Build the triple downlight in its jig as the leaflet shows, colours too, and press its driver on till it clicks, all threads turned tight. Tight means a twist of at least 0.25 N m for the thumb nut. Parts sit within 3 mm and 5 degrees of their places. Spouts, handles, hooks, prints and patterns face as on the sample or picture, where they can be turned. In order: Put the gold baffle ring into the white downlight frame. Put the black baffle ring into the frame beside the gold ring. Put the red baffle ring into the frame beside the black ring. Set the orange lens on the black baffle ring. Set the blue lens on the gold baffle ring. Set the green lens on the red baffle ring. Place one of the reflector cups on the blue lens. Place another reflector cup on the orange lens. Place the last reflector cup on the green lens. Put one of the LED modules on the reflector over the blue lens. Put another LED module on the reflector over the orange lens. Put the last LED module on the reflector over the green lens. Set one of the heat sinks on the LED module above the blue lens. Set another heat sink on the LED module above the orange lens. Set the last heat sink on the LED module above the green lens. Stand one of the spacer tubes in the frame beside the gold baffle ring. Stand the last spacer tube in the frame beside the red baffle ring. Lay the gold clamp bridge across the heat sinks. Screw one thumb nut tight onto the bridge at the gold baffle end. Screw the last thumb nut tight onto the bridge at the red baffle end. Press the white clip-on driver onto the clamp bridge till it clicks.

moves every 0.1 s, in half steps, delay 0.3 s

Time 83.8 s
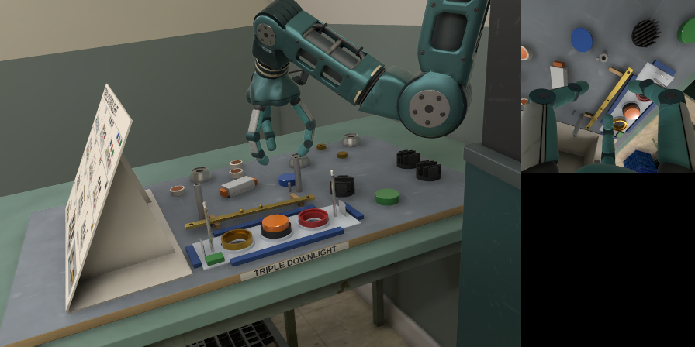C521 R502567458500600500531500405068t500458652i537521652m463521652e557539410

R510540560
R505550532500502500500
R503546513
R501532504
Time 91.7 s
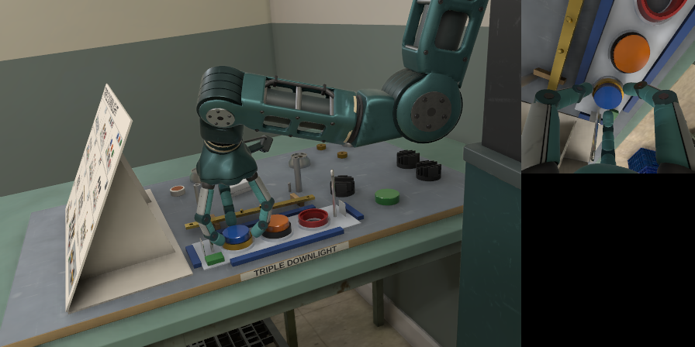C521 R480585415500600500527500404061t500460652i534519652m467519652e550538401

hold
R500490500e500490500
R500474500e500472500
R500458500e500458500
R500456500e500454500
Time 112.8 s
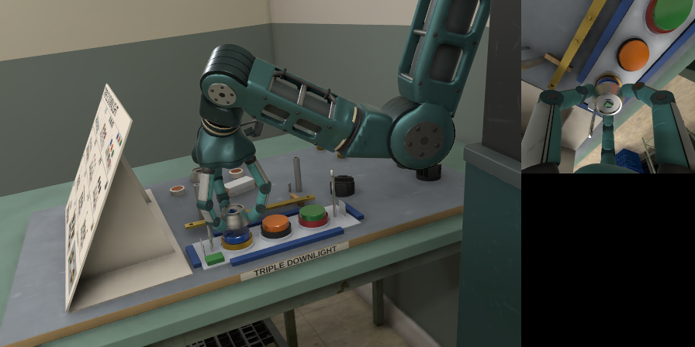C521 R480580415500600500544500410045t500469652i527515652m473516652e549548401

R501506502
R501510502499498498500
R501514502
R500512502
R502512500
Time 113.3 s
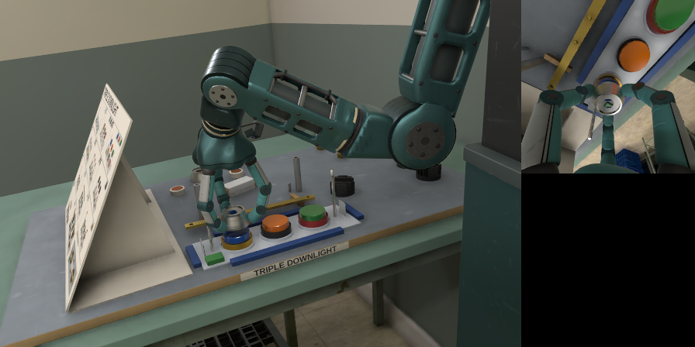C521 R481581415500600499544499410045t500469652i527515652m473516652e549548401

R500512500
R500510500
R500508500
hold
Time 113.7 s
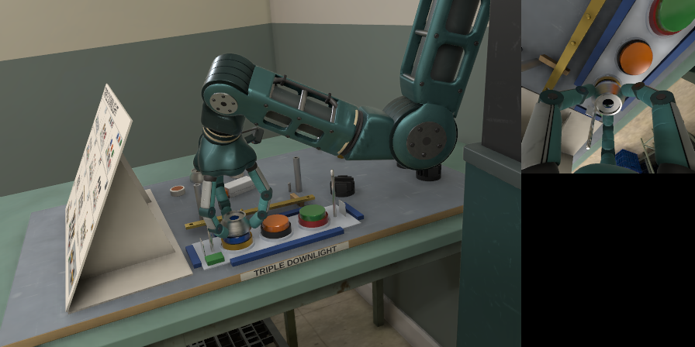C521 R481583415501600499544499410045t500469652i527515652m473516652e550548401

hold
hold
R500500500t500505499i493496498m507497498
Rt500501500i499500500m501500500
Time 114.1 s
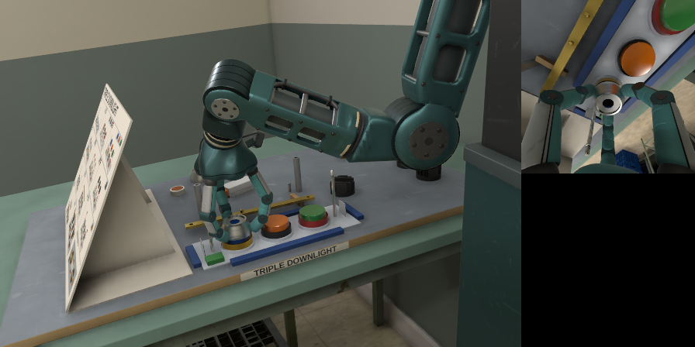C521 R481585415501600499544499410046t500469652i527515652m473516652e550548401

R500502500t500499500i501500500m499500500
Rt500499500i501501500m499501500
R500500500t500498500i502501500m498501500
R500496500t500497500i502501500m498501500
R500482500t500491500i508504500m492504500
R500462500t500488500i511506500m490506500
R500440500
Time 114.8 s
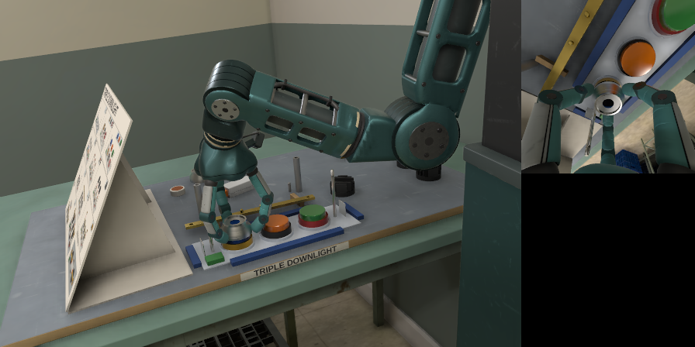C521 R481585415501600499544499410050t500467652i529517652m471517652e550548401

R500424500t500494500
R499416506500496500500
R493418519500492500500
R483444554500488500500
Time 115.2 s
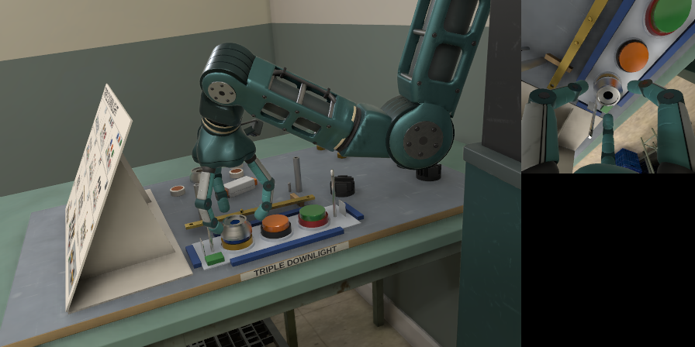C521 R481575415501600499544499410072t500455652i539522652m462522652e546547401

R471472586500484498500
R467492605500486498500
R466498609502488500500
R466498607501490502500
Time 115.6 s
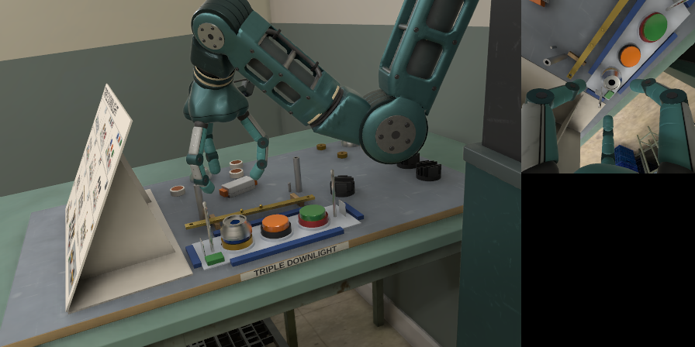C521 R478561422500600499550499413075t500454652i540523652m461523652e537544405

R467498605501492502500
R464498607500494502500
R464500607500494500500
R466504607502494500500
